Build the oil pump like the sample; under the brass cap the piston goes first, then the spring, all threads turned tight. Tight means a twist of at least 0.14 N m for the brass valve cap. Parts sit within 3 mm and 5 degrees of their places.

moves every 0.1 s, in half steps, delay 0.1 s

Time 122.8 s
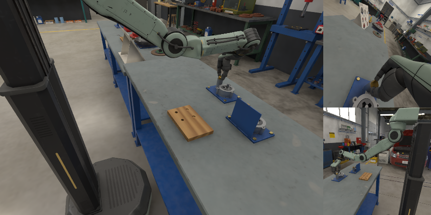C537 R585608471500600500488500599009t520535649i521575651m508552589r486549579e510553423

R500500498500550500500t501510497i501488496m500500498r500500498
R500500500500564500500t502516495i503480494m500499496r500500496
R500500500500570500500t502517494i503479493
R498500500500572498500m500500496r500500496
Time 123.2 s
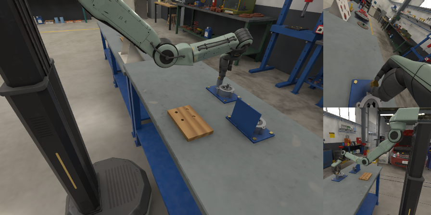C537 R586608470500600500529500596007t519537648i521575650m508552587r486549577e497566422

R498500500500572498500t503517495m500500496r500500497
R500500500500570500500i503481494m500500496r500500497
R500500500500568500500m500500496r500501497
R498500500500566500500
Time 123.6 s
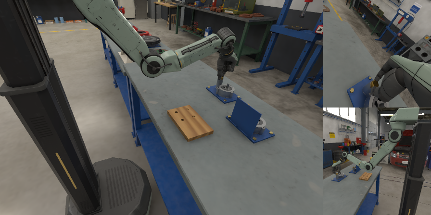C537 R586608470500600500570500572007t519537648i521574650m508552583r486549573e488573423

R498500500498566500500m500500496r500501497
R498500500498566500500
R498500500498568500500m500501497r500501497
R498500500498568500500
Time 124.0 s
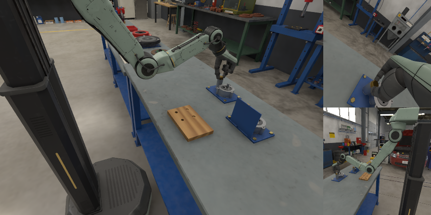C537 R586608470500600501598500522007t520537648i521574650m509552578r486550569e481577428

R500500502498568500500
R500500502498570502500
R500500500500572502500
R500500502500572500500
